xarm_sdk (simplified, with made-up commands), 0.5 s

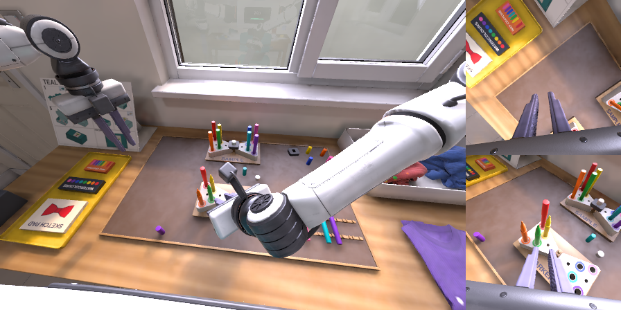R 355 56 114, 49 38 -79, 60 -80 -1, 20. L 460 361 210, 0 -1 -100, 87 -50 1, 21. Base. Camera 149 8 529, 68 6 -73, 9 -100 0
right.set_servo_cartesian([355.3, 56.2, 114.0, -179.4, -38.3, 36.8])
right.set_gripper_position(136)
left.set_servo_cartesian([459.7, 360.7, 210.3, 179.7, 0.1, 59.9])
left.set_gripper_position(138)
base.move(0.0, 0.0, 0.0)

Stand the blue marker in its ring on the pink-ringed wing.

right.set_servo_cartesian([353.9, 12.7, 118.1, -179.7, -19.3, 28.5])
left.set_servo_cartesian([459.7, 360.7, 209.7, 179.7, 0.1, 59.9])
base.move(-0.1, 0.0, 0.0)
